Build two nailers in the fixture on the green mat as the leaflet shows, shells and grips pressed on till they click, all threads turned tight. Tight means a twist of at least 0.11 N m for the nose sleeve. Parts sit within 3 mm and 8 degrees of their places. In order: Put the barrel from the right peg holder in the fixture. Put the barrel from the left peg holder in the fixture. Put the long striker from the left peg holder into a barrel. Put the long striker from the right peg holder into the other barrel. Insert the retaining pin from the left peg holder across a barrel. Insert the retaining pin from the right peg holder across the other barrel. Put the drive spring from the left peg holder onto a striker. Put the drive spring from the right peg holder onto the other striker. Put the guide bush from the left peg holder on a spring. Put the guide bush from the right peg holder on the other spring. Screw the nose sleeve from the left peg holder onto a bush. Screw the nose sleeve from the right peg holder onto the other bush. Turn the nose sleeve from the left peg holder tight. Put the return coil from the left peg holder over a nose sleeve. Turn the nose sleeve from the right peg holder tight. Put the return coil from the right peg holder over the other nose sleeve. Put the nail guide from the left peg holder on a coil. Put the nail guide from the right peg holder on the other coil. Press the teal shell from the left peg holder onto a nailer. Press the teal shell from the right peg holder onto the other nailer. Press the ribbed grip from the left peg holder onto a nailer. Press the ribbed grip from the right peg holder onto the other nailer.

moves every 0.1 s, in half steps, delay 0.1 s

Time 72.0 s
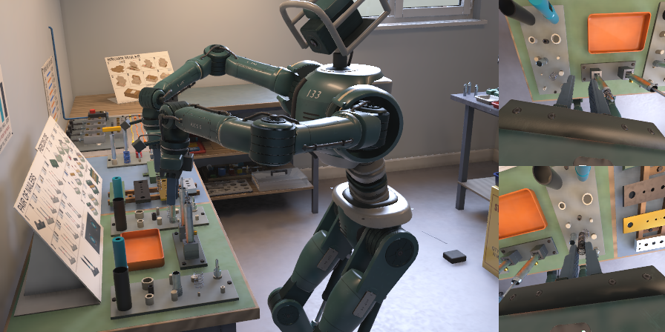C519 R427637643500600501478499597013e471566701 L447633561486599505506496600025e509581508

R544442429 L472554436502530515500
R544444429 L472556436502532515500
R544442429 L473558437502532515500
R544440429 L475560439502530515500
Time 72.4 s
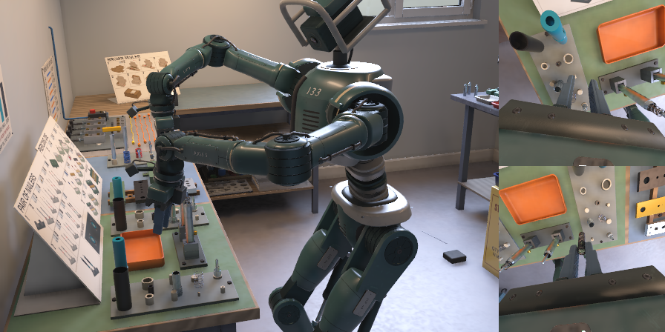C519 R437624627500600502478499597013e470558693 L441645547477597511530496595025e517588501

R544440429e510468447 L478570450502526513500
R542444430e513468444 L483578463500518508500e508534497
R533474446 L491574478500512506500
R520510467 L495562493
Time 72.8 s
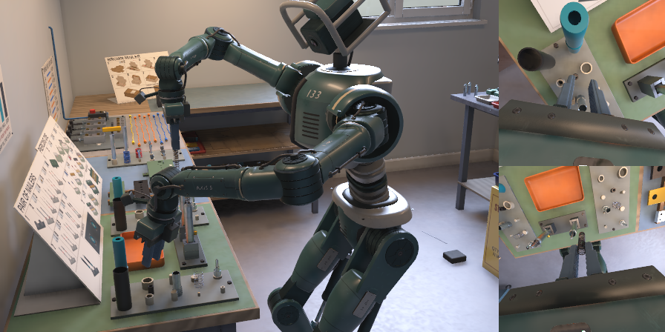C519 R447611612500600502478498597013e472551681 L437661536471594517547499588025e521596498

R509524487 L500542500
L500516500
hold
hold
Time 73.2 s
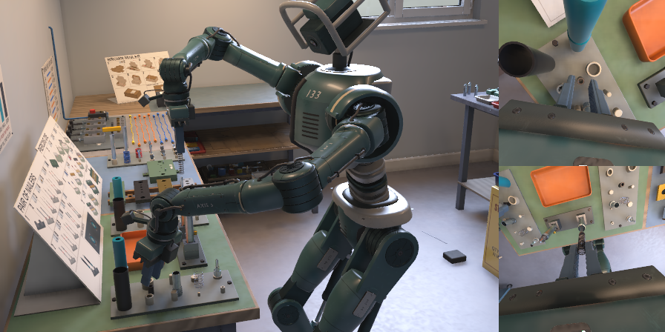C519 R449613607501600501478499597013e471551678 L436670534470594518550499587025e520600499

R499506499 L500514500499500501496
R499512499497500500500 L499528499
R500518500 L500534500
R499522501 L500528500
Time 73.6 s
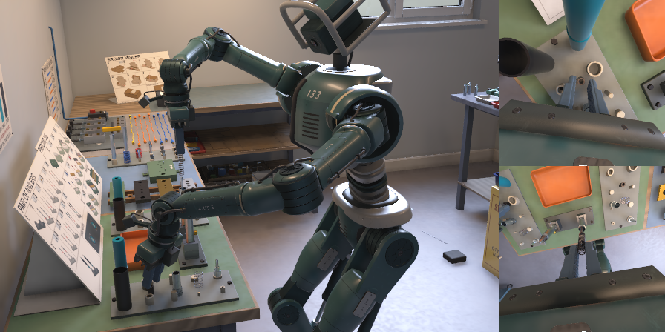C519 R449614607500600501478499597013e471552678 L436673534470594517550500587021e520602500

R500528500 L500516500
R500534500
R500534500
R500532500
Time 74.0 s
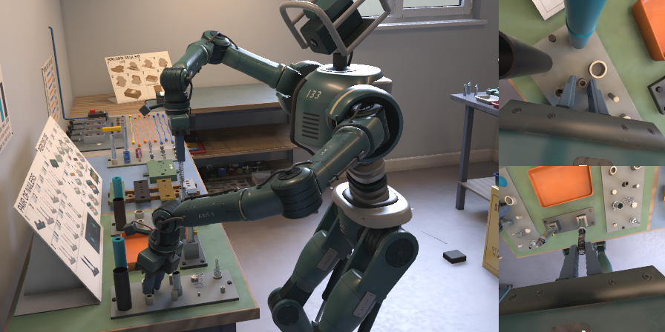C519 R449620607500600500478500597013e469554678 L436677534470594517549500587021e520603500

R500534500
R500536500
R500538500
R500540500e495510493
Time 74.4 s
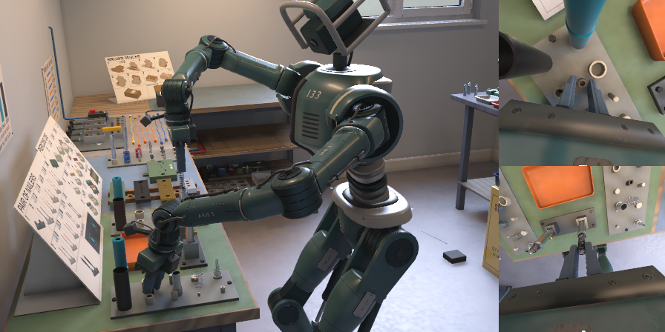C519 R449628607500600500478500597013e468558678 L436676534470594517549500587021e520603500

R500538500
R500534500
R500528500
R500520500
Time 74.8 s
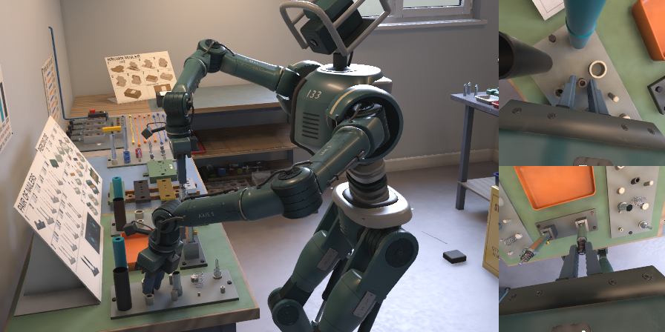C519 R449636607500600500478500597013e467561677 L436676534470594517549500587021e520603500

R500512500
R500504500
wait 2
R500500500
hold
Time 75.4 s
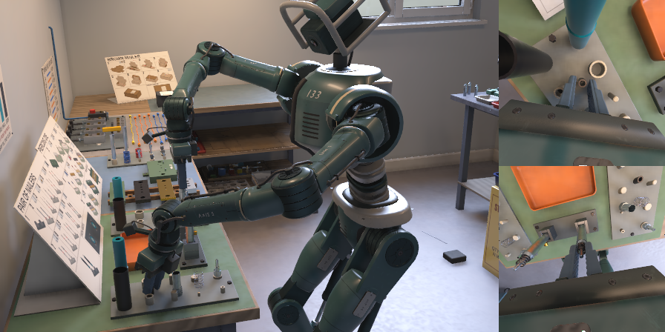C519 R449638607500600500478500597013e466562677 L436676534470594517549500587021e520603500

hold
hold
R500500500500500500512 L500500500500500500479
hold
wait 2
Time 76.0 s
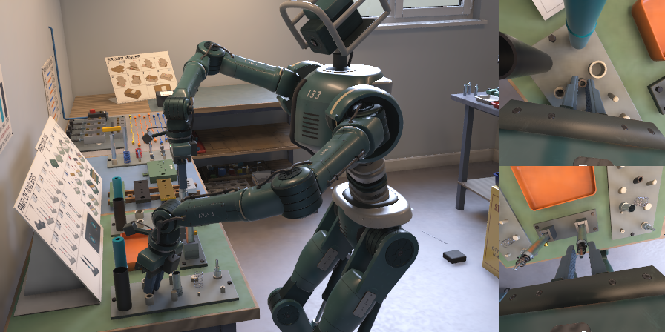C519 R449639607500600500478500597025e466562677 L436676534470594517549500587013e520603500

R500490500 L500492500
R499466501 L500474500
R491446510500498500500 L501450501
R476442529500492500500 L505430507500496500500
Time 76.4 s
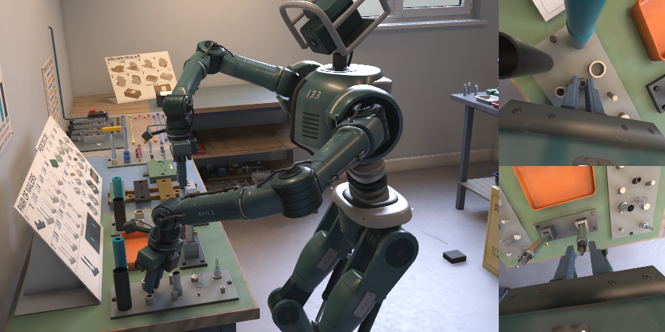C519 R449635607500600500478500597025e467561677 L436674534470594517549500587012e520602500

R461464548500486500500 L506418517500490500500
R452508562503482500500 L513414533501484499500
R449546564503482500500e496528537 L519416547501478499500e498458496
R449564562500482500500e494534533 L525428558500472500500
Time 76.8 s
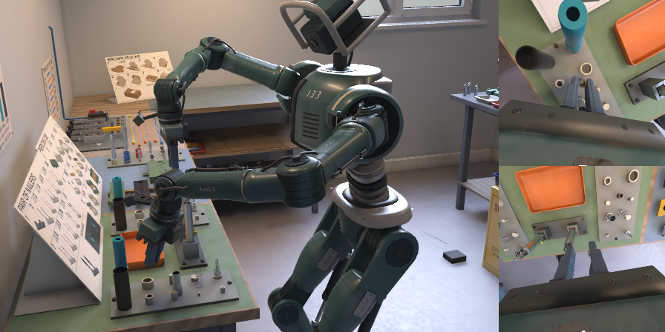C519 R442629617500600501469499595025e468560685 L438657538468594515543500590012e522596498

R449566562500482500500 L528434567500468500500
R450566563501484501500 L528436570501466499500
R450568560501484501500 L528436570501464499500
R454570556500484500500 L528438570500464500500
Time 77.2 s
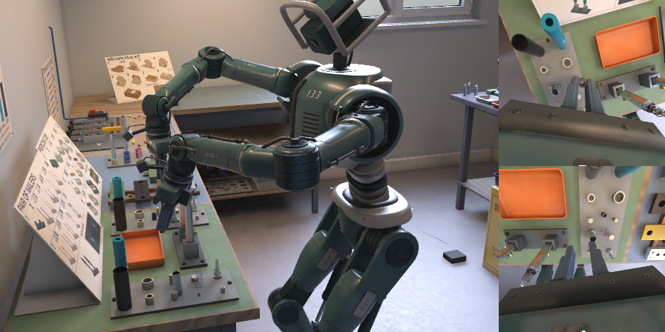C519 R430643630501600501456499590025e467568692 L444642552466594508522500598012e519588499

R461574548499486501500 L530438571500466500500
R469578540499490501500 L530436571501466499500e461458540
R480576525500492500500 L530440568501466499500e460456547
R489568512501496501500 L530452568500466497500e457460556
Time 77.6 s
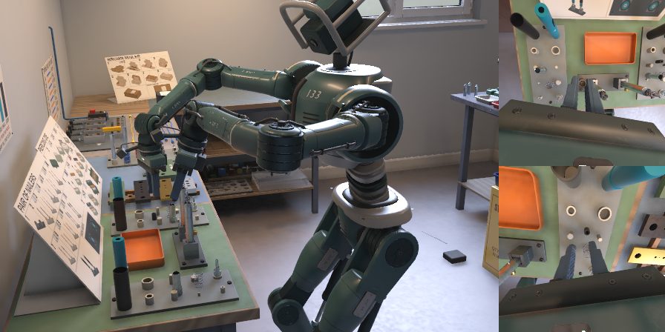C519 R422657640500600501448500585025e466578695 L449630566465594500499500600012e511580506

R497552503 L525478558500472500500
R500526500 L514514535500482500500
L506534511
R499500499 L501524501
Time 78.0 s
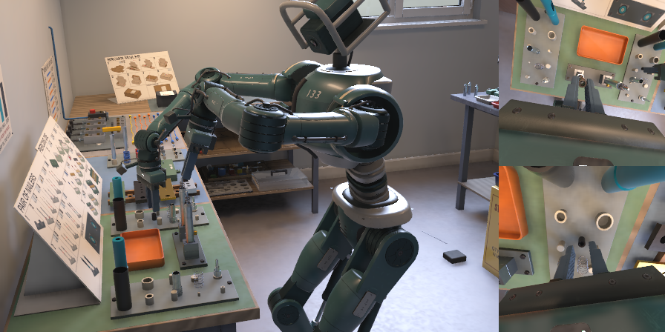C519 R420670643500600501446499584025e465584694 L455623579467594491476500597012e504575516

L500508500
hold
hold
R500516500 L500508500
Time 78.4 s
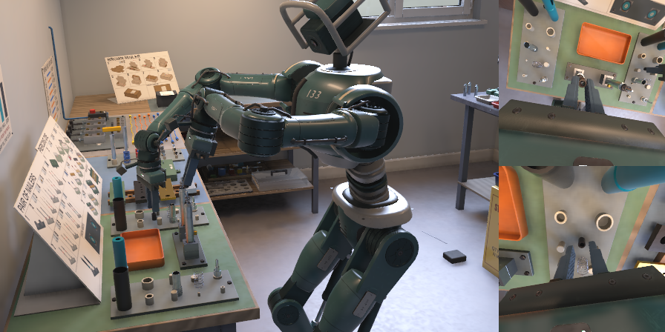C519 R420670642500600501446499584025e465584694 L455626580467594492475500597012e503577516

R500530500 L500514500
R500534500 L500516500
R500526500 L500514500
R501514501 L500514500
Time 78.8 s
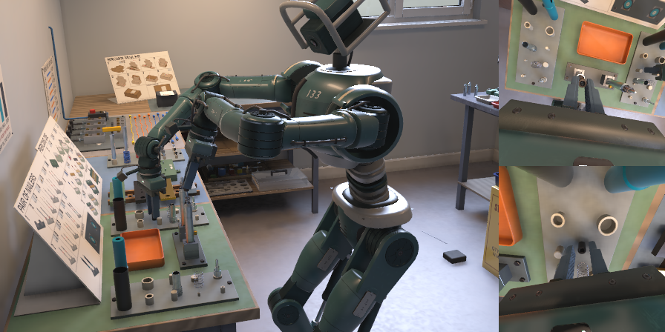C519 R420676642500600501446499584025e464587693 L455629579467594492475500597012e503578516

L500514500
R500500500 L500514500
L500514500
hold
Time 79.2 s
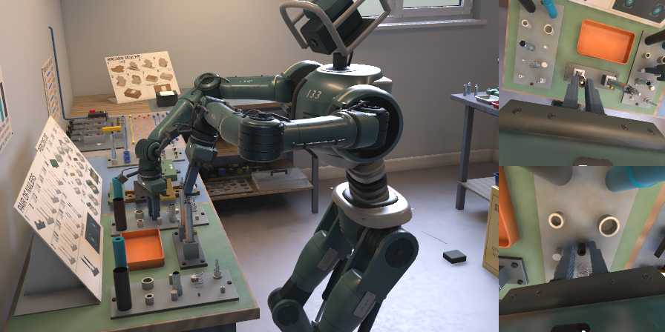C519 R420677643500600501446499584025e464588692 L455632579467594492475500597012e503580515

hold
hold
R500500500500500500475 L500502500500500500519
hold
L500502500
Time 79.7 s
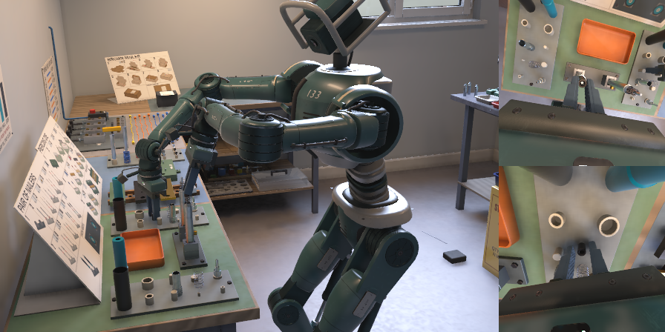C519 R420677643500600501446499584025e464588692 L455633579467594492475500597017e503580515

hold
hold
hold
R500494500 L500492500
R501464496e502474504 L500466497501498499500e501496499
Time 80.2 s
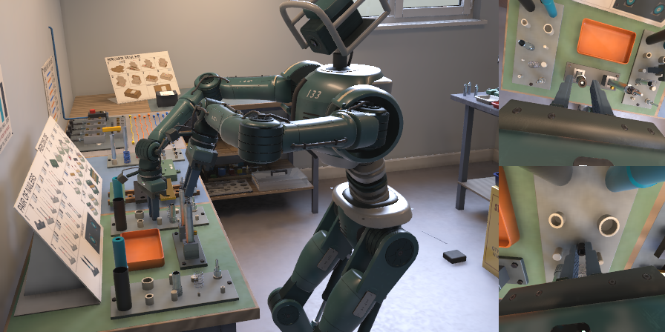C519 R420677643500600501446499584012e464588692 L455633579467594492475500597031e503581515

R505432491500502500500e503456508 L500444489501494499500e508472494
R516410479500506500500e506446508 L499454469504482496500e515468487
R530406465500510500500e506448503 L496476451507472490500
R540410450501514499500e505448491 L495508438508468488500
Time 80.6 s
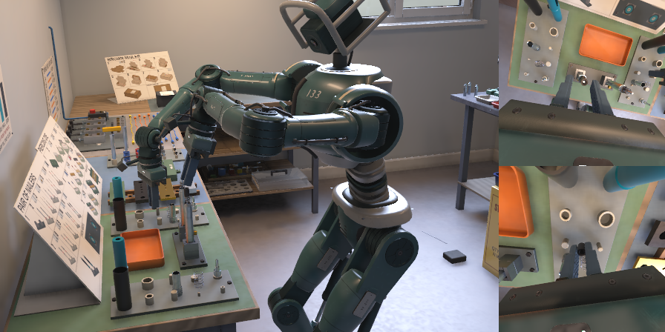C519 R422665640500600501448499585012e465580694 L455624576469595491469499595031e505576514

R550418440500518497500e503450481 L494530435509466490500
R551424436500518500500e503452473 L496540436509466490500
R554426435500518500500e504454469 L497540438508466488500
R553424437499518499500 L497540438508466488500
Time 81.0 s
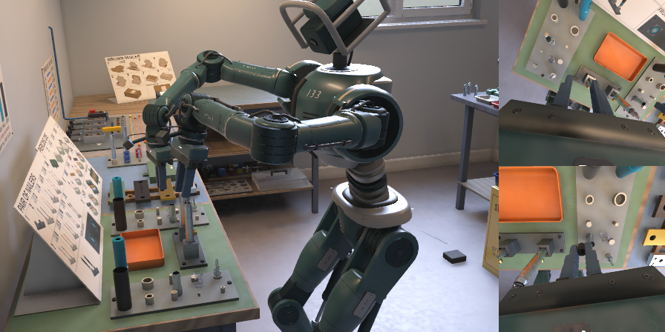C519 R432646628500600501458499591012e466569691 L454629563479597492446496584031e510579507

R551424436499518499500 L495540438508466491500
R552424434501518499500 L495540438508466491500
R550436440501518499500 L496540439508468488500
R538472456500514500500 L496542439508468488500
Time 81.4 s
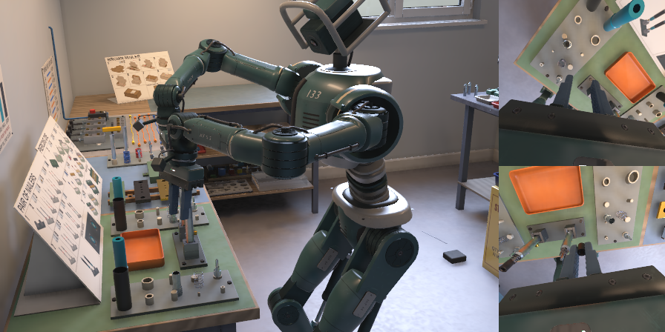C519 R443629614500600502471498596012e468560683 L453638549489599494426496568031e515585502

R523506472 L495546441508468488500
R509514487499502499500 L496562451508472491500
L497576462505478494500e507524495
Re503494500 L499576477503488497500
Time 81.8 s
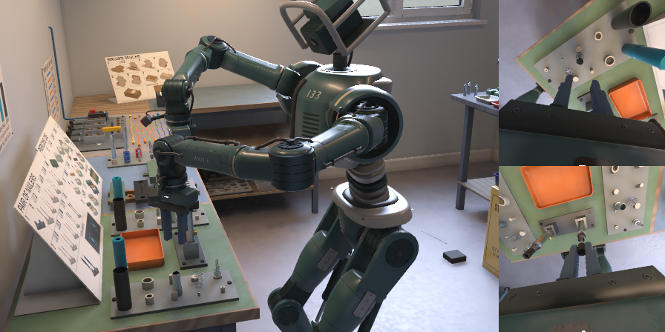C519 R449627607500600502478498597012e468558678 L452648537498600499413499549031e518591500

L498560493500496500500
L499534499
L500510500
L500500500
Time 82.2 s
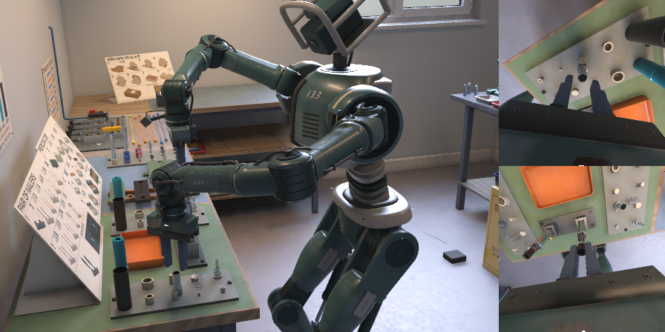C519 R449627607500600501478499598012e468557678 L452662534500600500410500543031e518595500

hold
R500502500 L500506500
R500508500 L500526500
R500512500 L500544500
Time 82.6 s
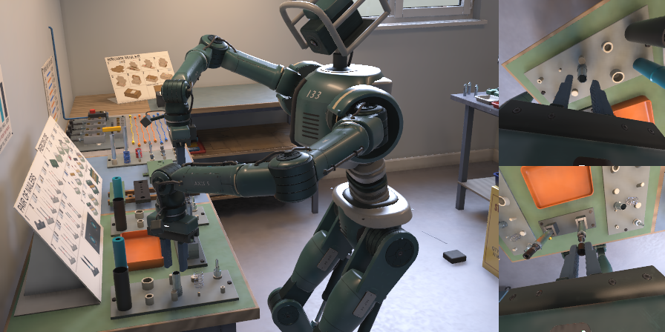C519 R449627607500600501478499597012e468557678 L452662534500600500410500543031e518595500

R500514500 L500548500
R500516500 L500540500
R500516500 L500522500
R500514500
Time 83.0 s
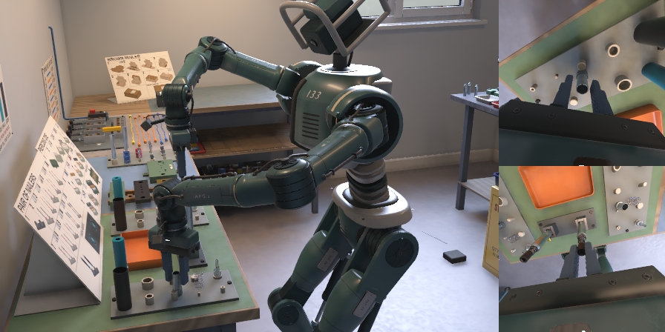C519 R449630607500600501478499597012e468558677 L452671534500600500410500543031e517599501

R500514500
R500514500
L500500500
hold
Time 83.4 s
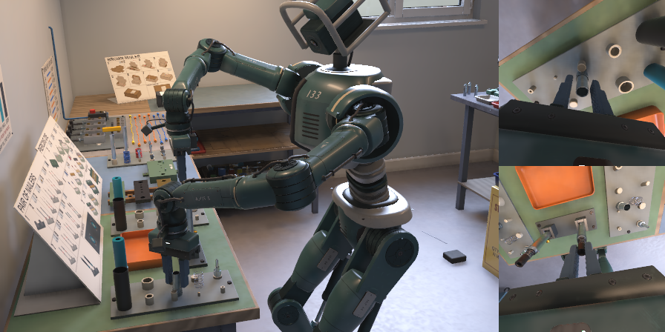C519 R449633607500600501478499597012e467560677 L452672534500600500410500543031e517600501

hold
R500502500500500500516 L500500500500500500468
hold
hold
hold
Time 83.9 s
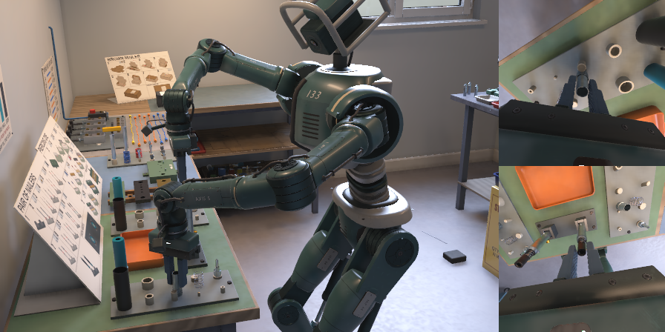C519 R449633607500600501478499597022e467560677 L452672534500600500410500543018e517600501

R499494501 L500494500
R500472503 L500468503500498500500
R496452510 L500440508500496500500
R485458537500494500500 L501420520500492500500
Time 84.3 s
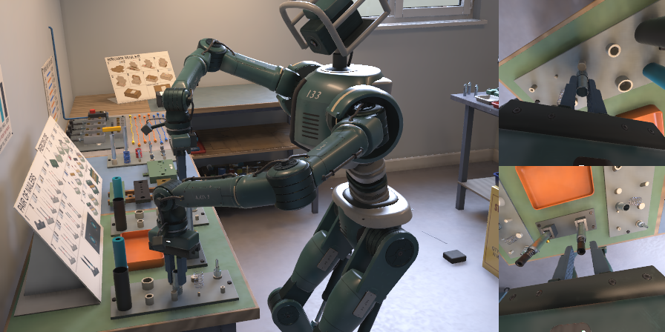C519 R449631607500600501478499597028e467559678 L452670534500600500410500543018e518599501

R472482563500490500500 L501414534500486500500e493464502
R466516575500488500500 L504418552501478499500e482460511
R466544575500486500500 L504424564501472499500
R469560572500488500500e502530551 L506428571500470500500
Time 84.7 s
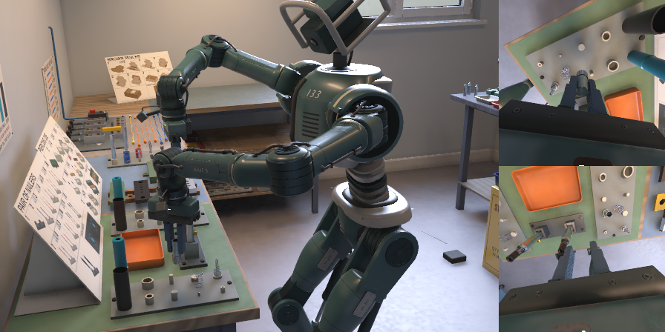C519 R444627619500600501472499596028e469558688 L453652541499600500406499533018e516591501

R472566563500490500500 L504430572500468500500
R477572552500490500500 L506432573500468500500
R482576540501492501500 L505432575500468500500
R487576529501496501500 L505430575500468500500
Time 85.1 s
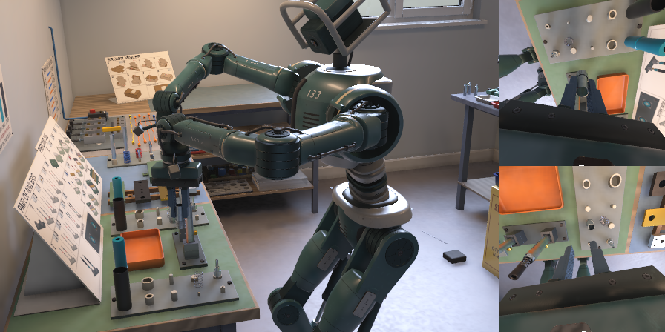C519 R438641633500600501464499593028e469566697 L454636557500600500401499510018e510585507

R492574517500498500500 L504432572500468500500
R495568509e493528496 L504432572500468500500
R497554503 L504442566501470499500
R500530500 L503478547501480499500
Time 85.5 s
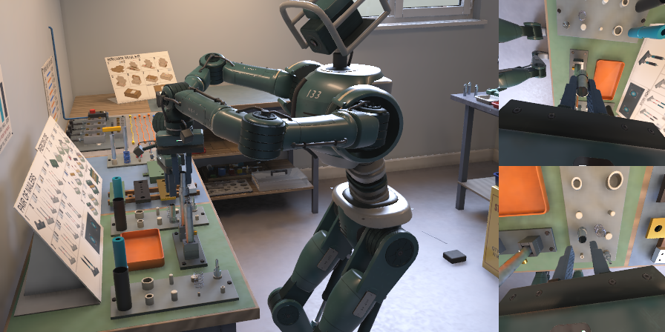C519 R436656637500600501462499592028e467574698 L455623571499600500401499489018e503577516

L502514524500490500500
L502520510500494500500
L500506503500498500500e501498499
L500500500e503494497
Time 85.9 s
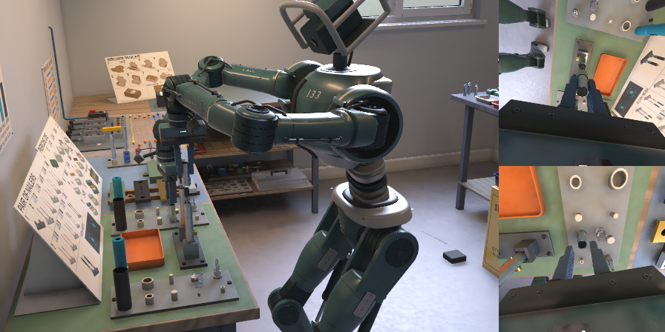C519 R435661637500600501462499592028e467575697 L455620580500600500403500475018e500576521

hold
R500504500 L499502499
R501514501 L499508501
R501526501 L499516501501500501500
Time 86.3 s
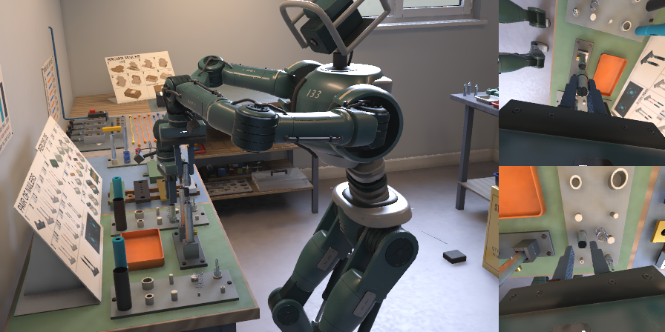C519 R435661637500600501462499592028e467575697 L455620580500600500403500476018e500576521

R500536500 L500524500
R500540500 L501528499
R500534500 L500526500
R500524500 L499520501
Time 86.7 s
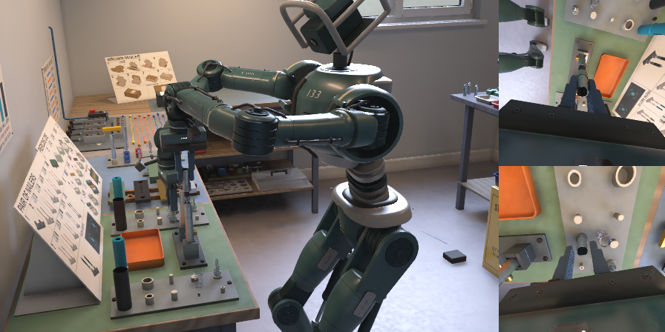C519 R436669637500600501462499592028e466579696 L455625580500600501403500476018e500578520

R500512500 L500518500
R500504500 L500514500
L500508500
L500502500
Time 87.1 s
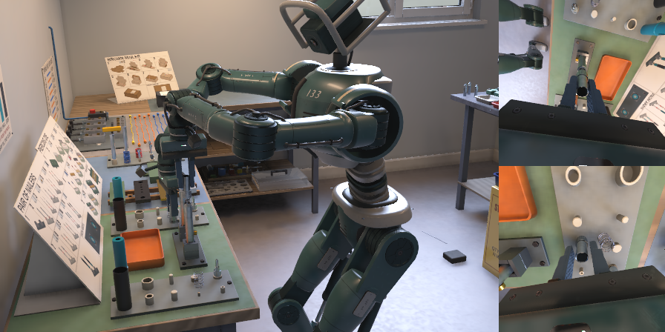C519 R436672637500600501462499592028e465581696 L455629580500600501403500476018e500580520

hold
hold
R500500500500500500471 L500506500
L500514500
L500516500
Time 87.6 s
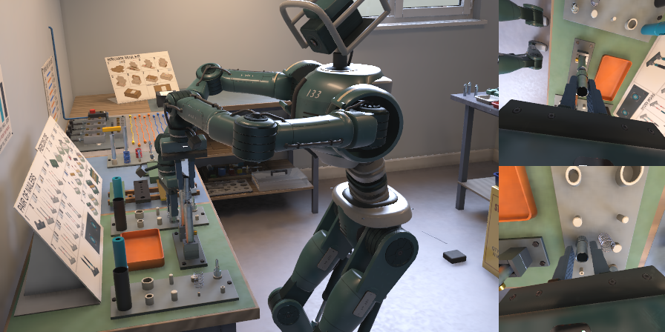C519 R436672637500600501462499592028e465581696 L455630580500600501403500476018e500581520

L500514500
L500514500
L500512500
L500506500
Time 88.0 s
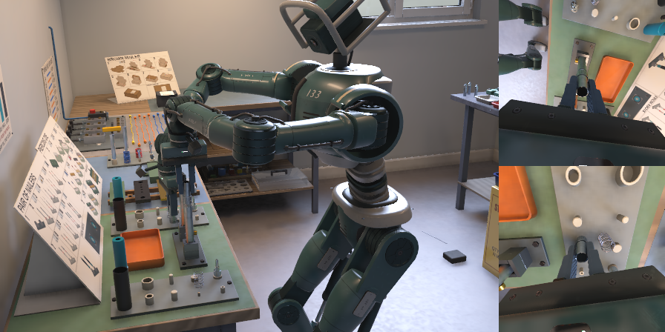C519 R436672637500600501462499592018e465581696 L455633580500600501403500476018e500583520

hold
hold
L501502501500546500500
L501502501500590500500e501498499
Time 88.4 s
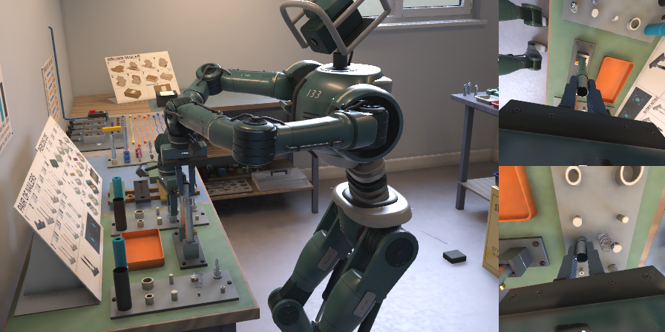C519 R436672637500600501462499592018e465581696 L455634580500600500403500476018e500583520

L500502500500606500500
L500502500500608500500
L500502500500608500500
L501502499500610500500e500500500
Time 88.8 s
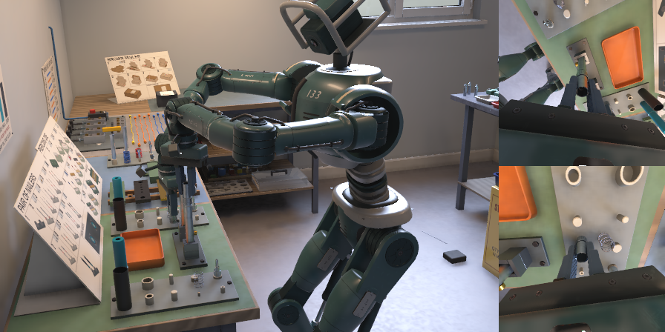C519 R436672637500600501462499592018e465581696 L455634580500600500411500546018e500583520

L501502499500610500500
L500502500500608500500
L500502500500608500500
L500502500500610500500e500500500
